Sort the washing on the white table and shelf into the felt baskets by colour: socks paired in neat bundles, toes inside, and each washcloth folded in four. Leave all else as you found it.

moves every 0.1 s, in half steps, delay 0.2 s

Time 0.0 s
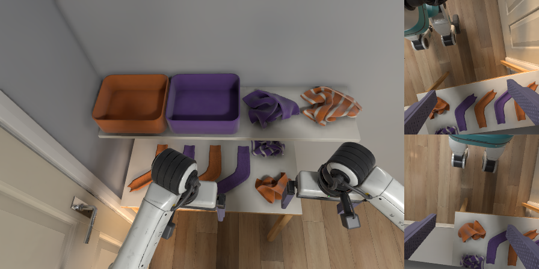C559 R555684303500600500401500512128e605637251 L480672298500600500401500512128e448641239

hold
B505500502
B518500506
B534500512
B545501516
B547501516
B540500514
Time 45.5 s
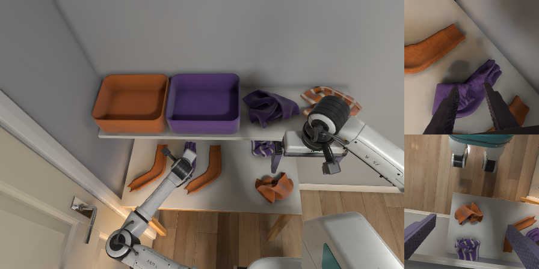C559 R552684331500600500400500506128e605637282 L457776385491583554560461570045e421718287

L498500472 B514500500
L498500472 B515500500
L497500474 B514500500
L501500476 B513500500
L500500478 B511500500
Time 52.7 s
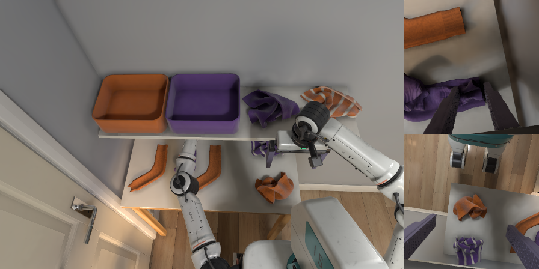C559 R553707343500600500400500506128e606660294 L460791409475597495510508599031e464734339

L498502490496500500500
L497502492496500500494
L499502493495498502500
L499502493495498502500
L500502496496500500500
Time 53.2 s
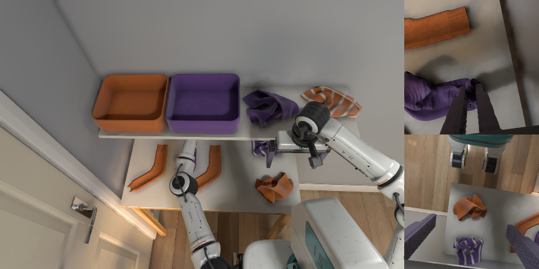C559 R553706343500600500400500506128e606660294 L459791407475596491509512599015e464734339

L499502497
hold
hold
L500502500500500500497
hold
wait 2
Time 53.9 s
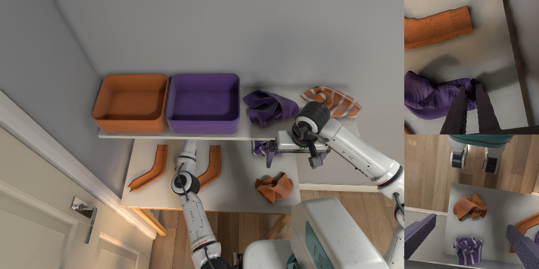C559 R553706343500600500400500506128e606660294 L459791406475596489509513599015e465734340

L500502500500500500497
hold
L500502500500500500497
hold
hold
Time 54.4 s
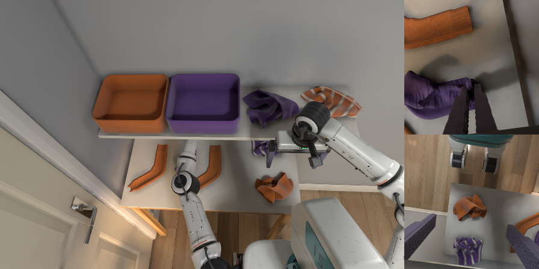C559 R553706343500600500400500506128e606660294 L459790406474596489509514599007e465733340

hold
L497502501508502502500
L498500499515504505500
L499496497522506506500
L499494497525506508500
L498492495529508509500
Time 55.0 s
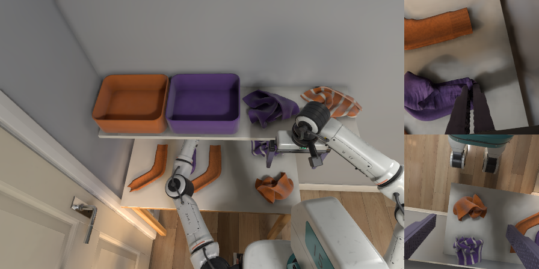C559 R553707343500600500400500506128e606660294 L459790406471596500512504599006e456736335

L499492493530508508500
L499488493529510505500
L499484493527512504500
L498480490527514504500
L499478488526514501500
